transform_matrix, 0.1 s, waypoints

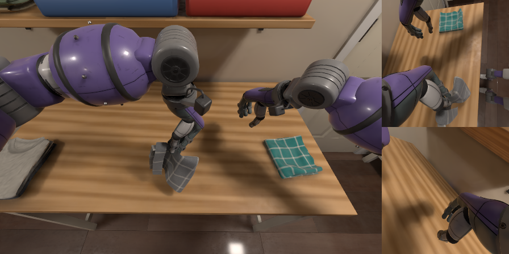R 490 -180 943, 0 0 -100, 91 42 0, 29, tips 15 25 124, 21 69 125, 4 69 125, -12 69 122. L 359 34 977, -39 44 -81, -54 61 59, 0, tips 13 -36 124, 20 -50 125, 3 -50 126, -13 -47 122. Base. Head 0 52. Camera 158 0 1317, 62 0 -78, 0 -100 0
right matrix: -0.417 0.909 0.000 0.490 0.909 0.417 0.002 -0.180 0.002 0.001 -1.000 0.943; gripper: 0.029; thumb: 0.015 0.025 0.124; index: 0.021 0.069 0.125; middle: 0.004 0.069 0.125; ring: -0.012 0.069 0.122
left matrix: -0.747 -0.537 -0.392 0.359 -0.664 0.607 0.436 0.034 0.004 0.586 -0.810 0.977; gripper: 0.000; thumb: 0.013 -0.036 0.124; index: 0.020 -0.050 0.125; middle: 0.003 -0.050 0.126; ring: -0.013 -0.047 0.122
base: 0.000 0.000 0.000
head: 0.001 0.899

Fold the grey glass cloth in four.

right matrix: -0.416 0.909 0.006 0.490 0.909 0.416 0.001 -0.180 -0.002 0.006 -1.000 0.942; ring: -0.012 0.070 0.122
left matrix: -0.699 -0.574 -0.426 0.347 -0.715 0.565 0.411 0.029 0.005 0.592 -0.806 0.975; thumb: 0.019 -0.066 0.111; index: 0.019 -0.032 0.117; middle: 0.004 -0.042 0.121; ring: -0.013 -0.048 0.122
head: -0.008 0.896
